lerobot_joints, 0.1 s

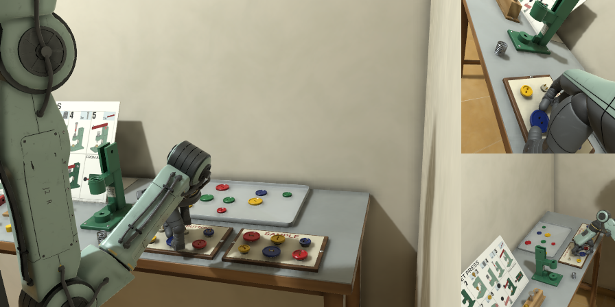R joints 4 -9 132 34 -103 -50, 398 99 15, -2 1 -100, 49 87 -1, 19, tips 22 29 129, 23 82 131, 8 53 80, -13 50 70. Torso joints 586. Base. Camera -280 -696 568, 71 63 -32, 64 -76 -7
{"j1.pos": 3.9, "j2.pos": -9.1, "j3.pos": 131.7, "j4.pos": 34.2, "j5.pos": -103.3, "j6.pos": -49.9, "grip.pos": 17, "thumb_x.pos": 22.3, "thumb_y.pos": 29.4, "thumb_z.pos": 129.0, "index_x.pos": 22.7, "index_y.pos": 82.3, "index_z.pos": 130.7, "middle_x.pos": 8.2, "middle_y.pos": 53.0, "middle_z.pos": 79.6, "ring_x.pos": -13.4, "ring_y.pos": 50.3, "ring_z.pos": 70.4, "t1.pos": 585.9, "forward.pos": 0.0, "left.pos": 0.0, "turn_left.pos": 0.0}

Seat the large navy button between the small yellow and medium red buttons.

{"j1.pos": 3.8, "j2.pos": -9.1, "j3.pos": 131.6, "j4.pos": 34.1, "j5.pos": -103.1, "j6.pos": -50.0, "grip.pos": 16, "thumb_x.pos": 22.3, "thumb_y.pos": 29.4, "thumb_z.pos": 128.9, "index_x.pos": 22.7, "index_y.pos": 82.3, "index_z.pos": 130.6, "middle_x.pos": 8.2, "middle_y.pos": 53.0, "middle_z.pos": 79.4, "ring_x.pos": -13.3, "ring_y.pos": 50.7, "ring_z.pos": 70.0, "t1.pos": 585.9, "forward.pos": 0.1, "left.pos": 0.0, "turn_left.pos": 0.0}
